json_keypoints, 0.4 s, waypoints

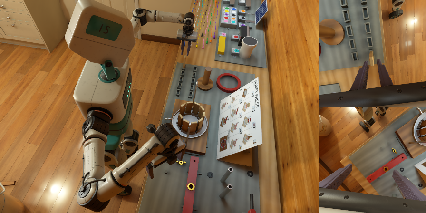R 360 -360 319, 0 0 -100, 79 61 0, 128. L 433 520 161, 0 0 -100, -99 13 0, 27. Base. Camera 365 -685 1178, -5 58 -81, 100 9 0
{"right": {"points": [360.1, -360.1, 438.7, 301.4, -405.6, 318.8, 418.7, -315.3, 318.5]}, "left": {"points": [433.2, 519.8, 281.1, 409.7, 523.2, 161.2, 456.0, 517.2, 161.0]}, "base": [0.0, 0.0, 0.000]}

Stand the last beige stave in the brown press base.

{"right": {"points": [360.2, -359.7, 438.9, 301.5, -405.1, 319.1, 418.8, -314.8, 318.8]}, "left": {"points": [434.7, 518.7, 273.3, 411.3, 521.8, 153.4, 457.6, 515.8, 153.2]}}
